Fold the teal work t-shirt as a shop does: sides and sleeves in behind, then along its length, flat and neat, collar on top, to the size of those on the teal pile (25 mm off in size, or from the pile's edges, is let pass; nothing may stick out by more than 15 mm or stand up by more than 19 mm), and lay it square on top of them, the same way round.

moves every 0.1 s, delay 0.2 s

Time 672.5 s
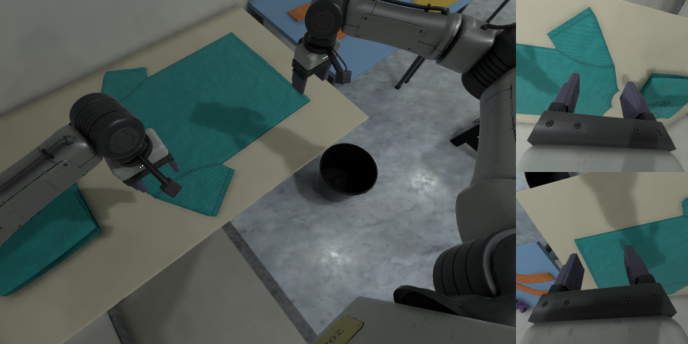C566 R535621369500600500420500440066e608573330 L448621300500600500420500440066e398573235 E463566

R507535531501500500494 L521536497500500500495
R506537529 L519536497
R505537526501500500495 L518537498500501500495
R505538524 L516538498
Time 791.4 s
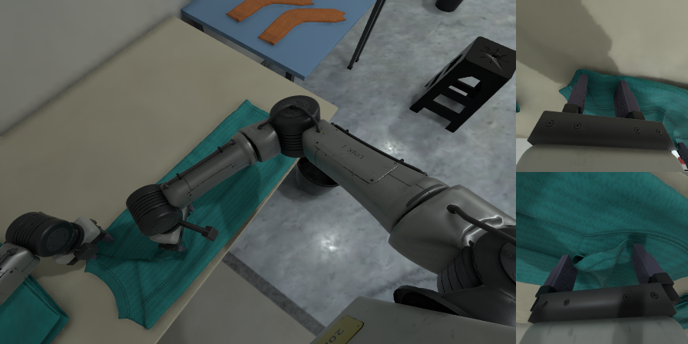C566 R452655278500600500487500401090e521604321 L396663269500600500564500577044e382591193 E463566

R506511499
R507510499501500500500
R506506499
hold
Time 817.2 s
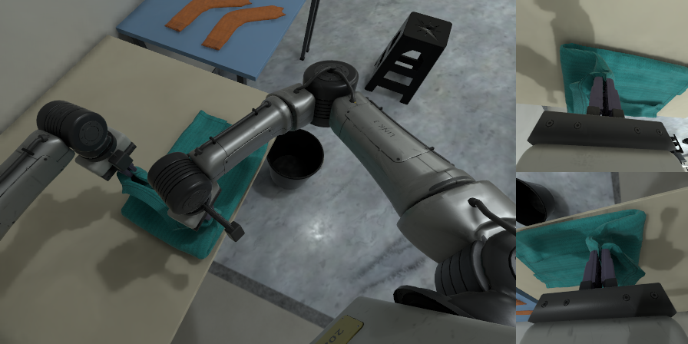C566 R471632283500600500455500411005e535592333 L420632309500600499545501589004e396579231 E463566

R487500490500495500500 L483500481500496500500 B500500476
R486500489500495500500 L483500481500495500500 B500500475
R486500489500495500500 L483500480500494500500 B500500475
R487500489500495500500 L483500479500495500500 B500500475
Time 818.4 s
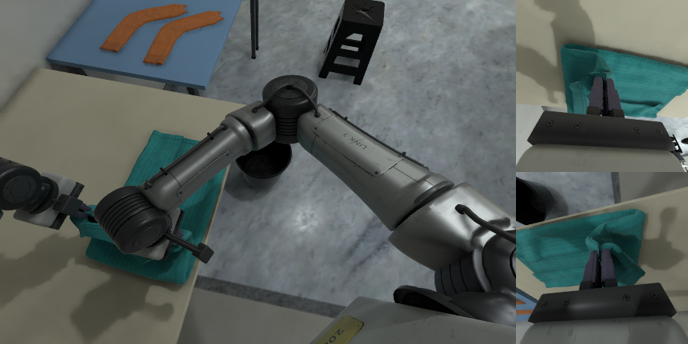C566 R454632269500600500476500403005e515592323 L400632283500600500524500597004e383580203 E463566

R489499486500495500500 L487499476499495500500 B500500474
R489500486500495500500 L488500476500495500500 B500500474
R490500486500494500500 L488500476500495500500 B500500474
R490500486500494500500 L488500476500495500500 B500500475
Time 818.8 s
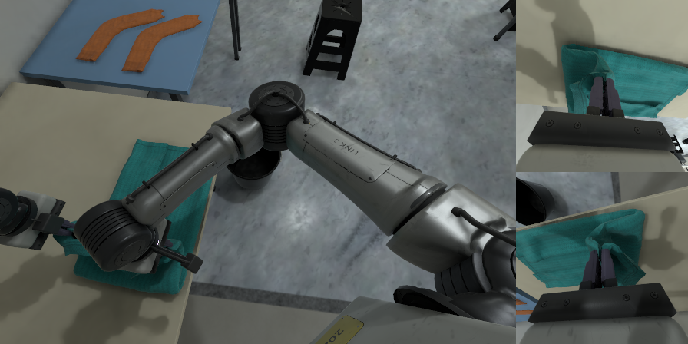C566 R450632263500600500483500401005e509592319 L394632273500600500517501599004e380578193 E463566

R490500486500495500500 L489500477500495500500 B500500475
R490500486500495500500 L489500477500495500500 B500500476
R491500486500495500500 L490500477500495500500 B500500476
R492499487500495500500 L491500477500495500500 B500500476
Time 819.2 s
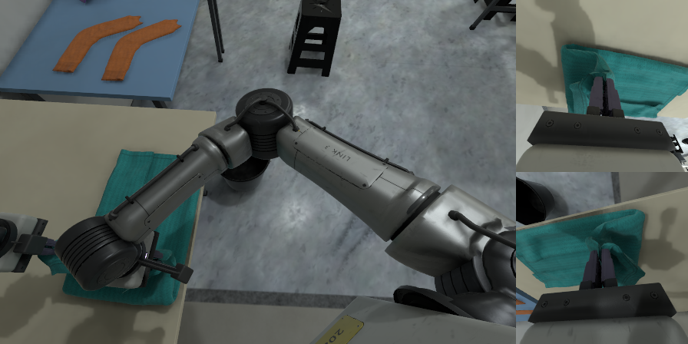C566 R445632257500600500491500400005e504592314 L389632263500600500510500599004e379578183 E463566

R492499487500496500500e490496491 L492500478500495500500 B500500477
R493500487500496500500e490496491 L492500478500495500500 B500500478
R493500487500496500500 L492500478500496500500 B500500478
R493501488500496500500 L493500479499496500500 B500500479
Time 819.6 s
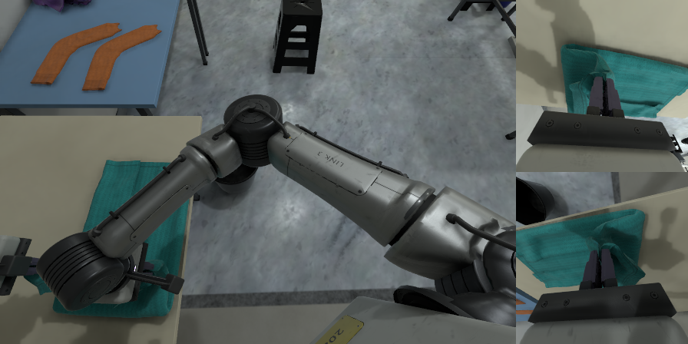C566 R442632252500600500498500400005e499591310 L386632254500600500503500600004e378577173 E463566

R494500488500496500500 L494500480500496500500 B500500480
R494500489500496500500 L494500481500496500500 B500500480
R495500488500496500500 L494500481500496500500 B500500481
R495500489500496500500 L495499482500496500500 B500500482
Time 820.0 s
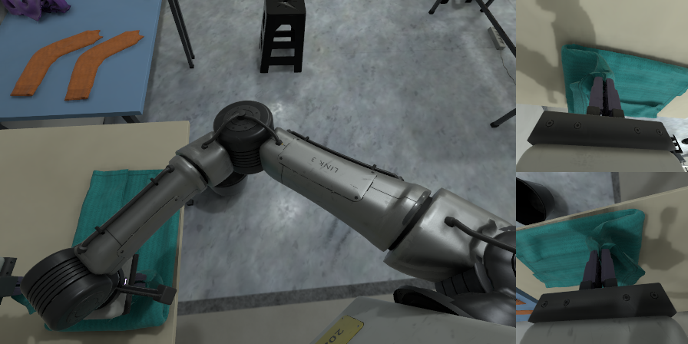C566 R439632247500600500503500400005e495590306 L383632245500600500497500600004e379577164 E463566

R495500489500496500500 L496499483500497500500 B500500483
R496500490500497500500 L496500484500497500500 B500500484
R496500491500497500500 L497500485500497500500 B500500485
R496500491500497500500 L497500485500497500500 B500500486
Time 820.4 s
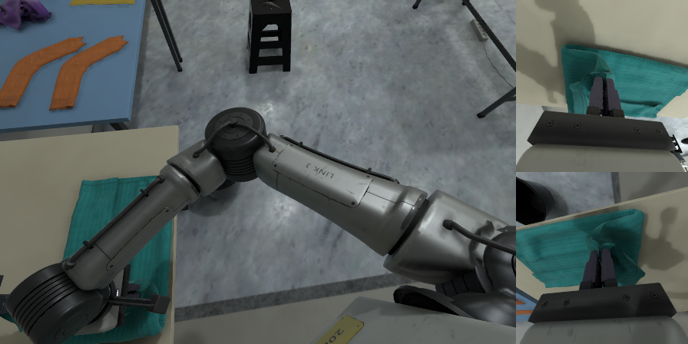C566 R437632242500600500509500400005e492590302 L381632238500600500492500600004e380576157 E463566

R497500492500497500500 L497500486500497500500 B500500487
R497500492 L497500487 B500500488
R497499493500498500500 L498500489500498500500 B500500489
R498500494500498500500 L499500490500498500500 B500500490
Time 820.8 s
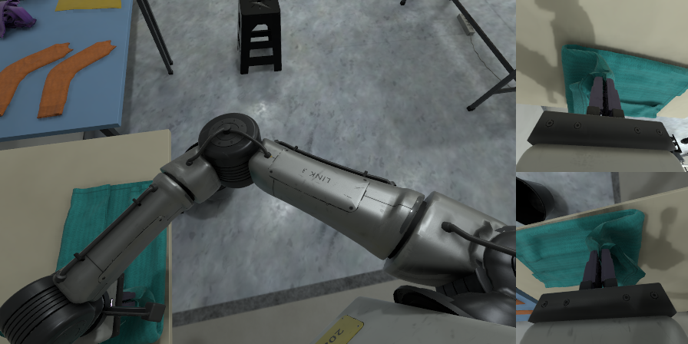C566 R436632239500600500513500401005e490590299 L380632232500600500487500599004e382575151 E463566

R498500495500498500500 L498500491500498500500 B500500491
R498500495500498500500 L498500492 B500500492
R499500495 L499500494500499500500 B500500493
R499500496500499500500 L499500495 B500500494
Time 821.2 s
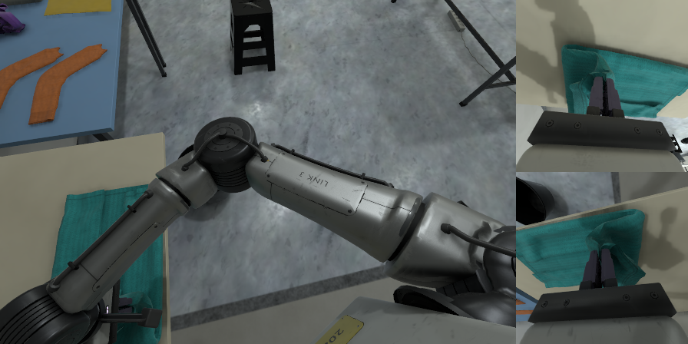C566 R434632236500600500516500401005e489590297 L379632228500600500485500599004e383574147 E463566

L499500495499499500500 B500500495
R499500499
R500500499500499500500 L500500498500499500500 B500500498
hold
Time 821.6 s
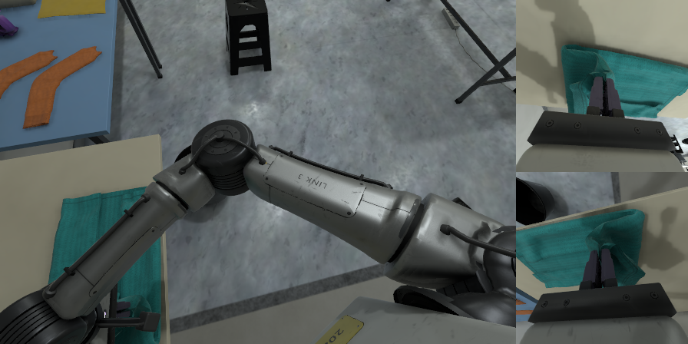C566 R434632235500600500517500401005e488590296 L378632225500600499483501599004e383574145 E463566

R500500499
hold
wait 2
E506500
E526500
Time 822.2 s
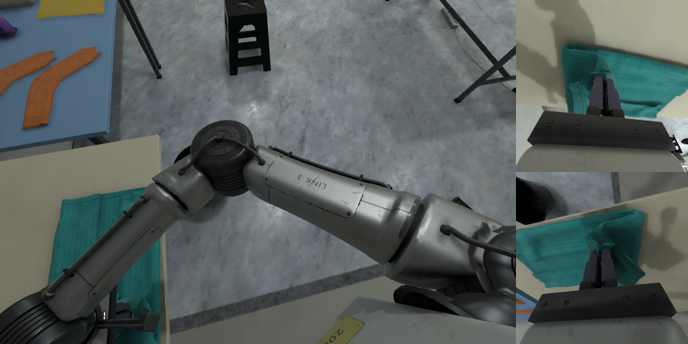C566 R434632234500600500518500402005e488590295 L378632225500600500483500599004e384574145 E463566

E557500
E591500
E621500
E641500
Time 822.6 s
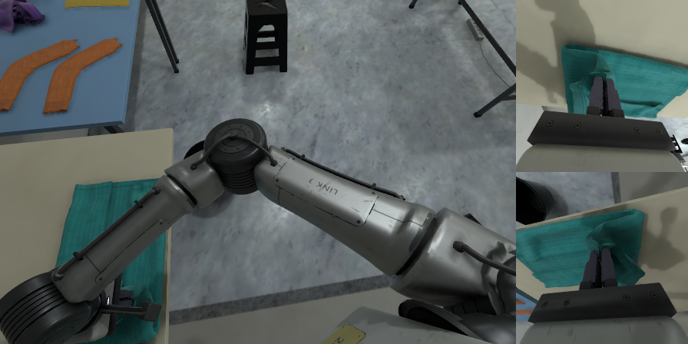C566 R434632243500600500505500400005e496590297 L378632241500600500495500600004e373574160 E470566

E649500
E642500
E623500
E592500
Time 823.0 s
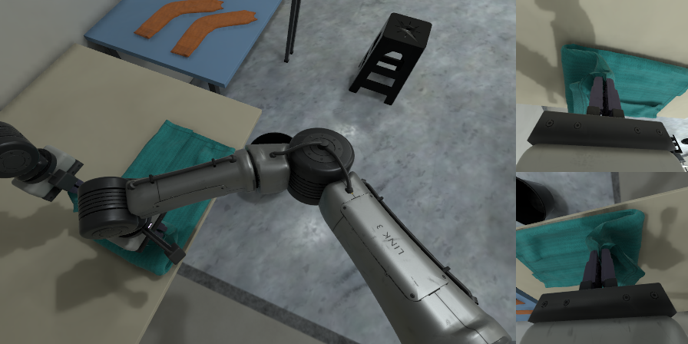C566 R449632278500600500450500413005e530590289 L400632306500600500550500586004e352574241 E503566

hold
hold
hold
hold
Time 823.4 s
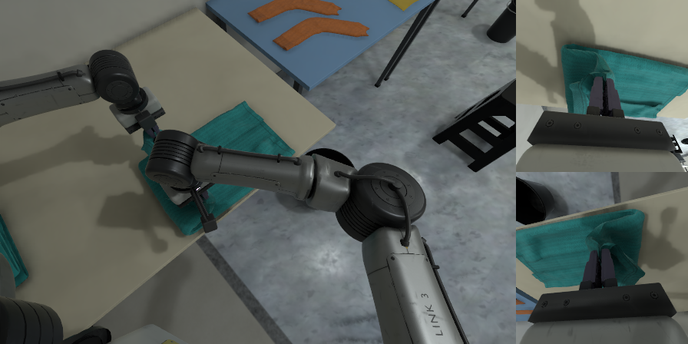C566 R468632294500600500422500438005e547590275 L434632338500600500579500562004e365574296 E525566

hold
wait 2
R503501502499500501500 L503501502499500501500
R506502504498500503500 L506502504498500503500
R511503508497500504500 L511503508497500504500
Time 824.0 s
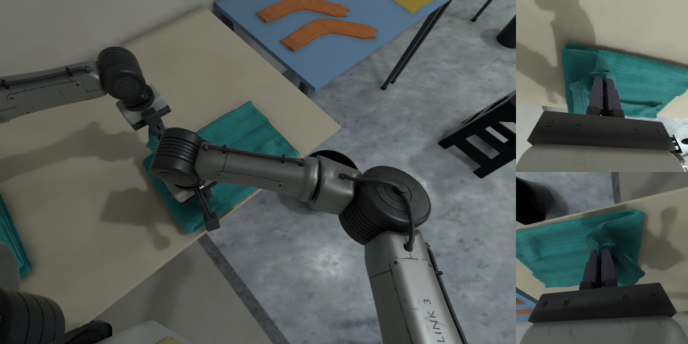C566 R469632294500600500421500439005e548590274 L435632340499600500580500560004e366574298 E526566

R515504510496501506500 L515504511496500506500
R518505512494501507500 L518505513495500507500
R520507513494500508500 L520506513494501508500
R520508514494500508500 L520507514494501508500
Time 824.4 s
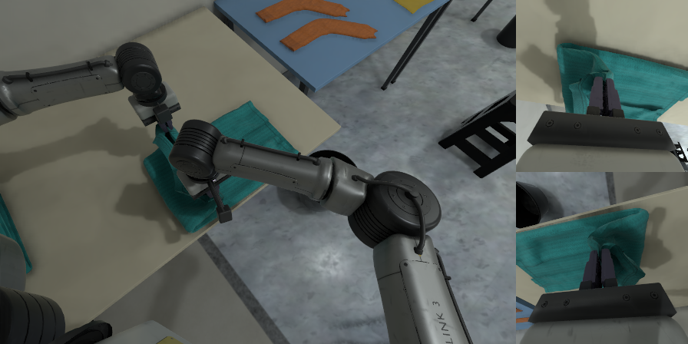C566 R474633298493600495420492440005e553592273 L440633343493600495579509560004e372575304 E526566

R520508514494501508500 L520508514494500508500
R520509514493501508500 L520509514494500509500
R520509514493500509500 L519509514494500509500
R519510513494500509500 L519509514494501508500
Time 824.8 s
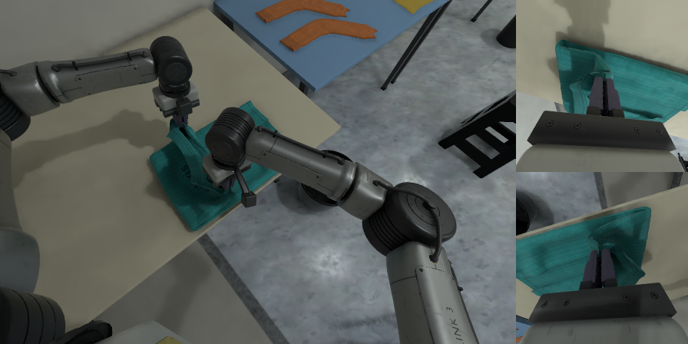C566 R482636303481597487422477442005e561597270 L449636349481597486578523558004e385579314 E526566

R518510513494501508500 L519510513494501508500
R518511513495501506500 L519511513495500507500
R519511513496500505500 L518511513496500506500
R519511513496500505500 L518511513497500505500
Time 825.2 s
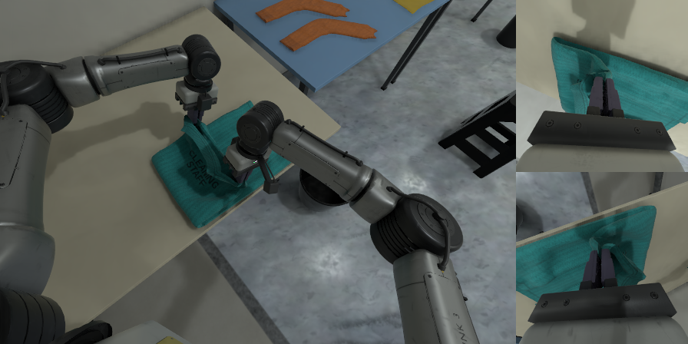C566 R490641309470593478425462445005e566602267 L457640354470593478575538555004e401582321 E526566

R518512512496500505500 L518512513497500505500e535504508
R518513512497500505500 L518513513497500505500
R518514513497500505500 L518513513497500505500
R517514513496500505500 L517515512496500504500
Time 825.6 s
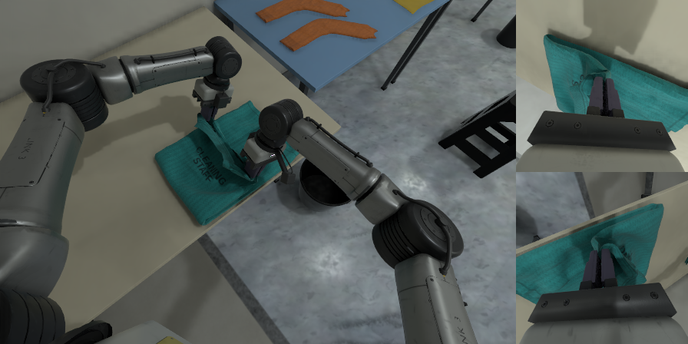C566 R498645314463589473428454447005e568605265 L464645360463589473571546553004e416585325 E526566

R516514512496500505500 L517515512496500504500
R515514511497500504500 L515514511497501504500
R514513509498500503500 L513512510498501504500
R510509507498500503500 L510510507499500503500
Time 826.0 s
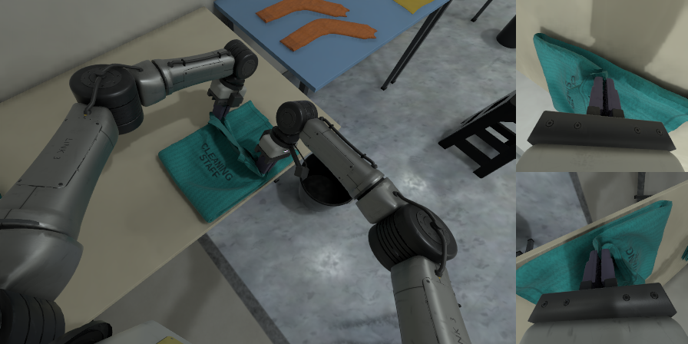C566 R505651319457584468432446450004e567607264 L471651365458585468568553550004e432588326 E526566

R507506505 L507507505499500502500
R503504503
L501501501500500501500
hold
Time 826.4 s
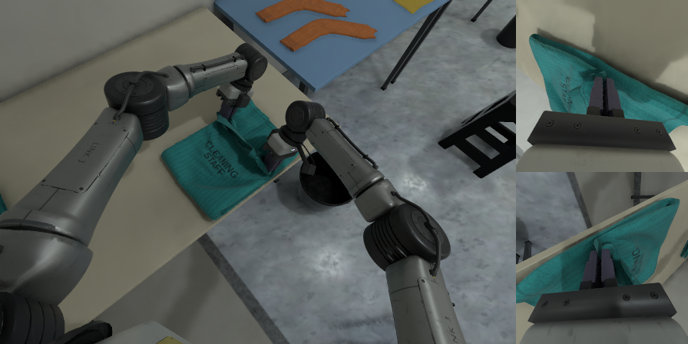C566 R509655322454582466434443451004e565608264 L475655367454582466566557549004e444592325 E526566

hold
hold
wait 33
R502501501500500499500 L503501502501500498500
R504502503501500498500 L505502505502500497500
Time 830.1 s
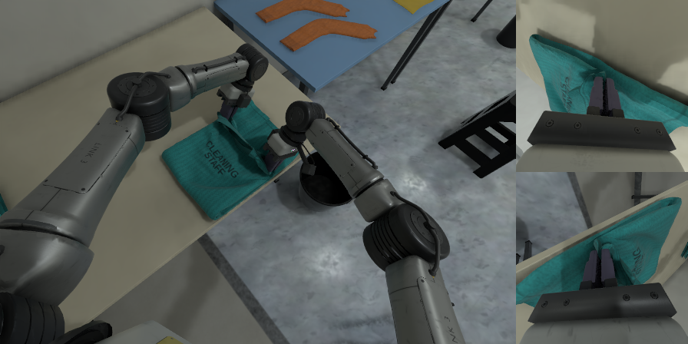C566 R509655322454582466434443451004e565608264 L475655367454582466566557549004e445592325 E526566

R506503504502499497500 L507503506502500497500
R506503504503499496500 L507503505502500497500
R505502503503500496500 L507503505503500496500
R505502503503500496500 L506503505503500496500
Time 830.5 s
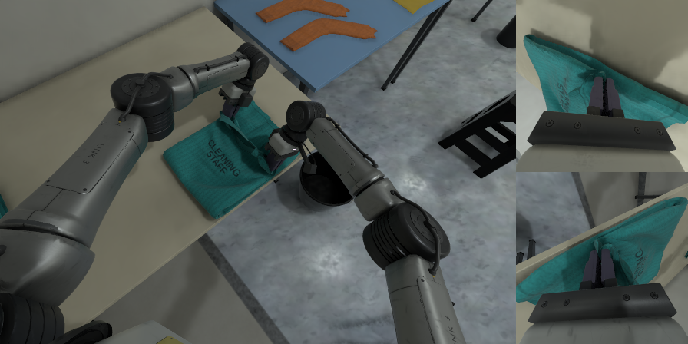C566 R510656323457584468432446450005e565607265 L477656369457584468568554550004e447592324 E526566

R505503503502500497500 L507503505503500497500
R505503504502500497500 L507503505502501497500
R504502502
L501501502501500499500
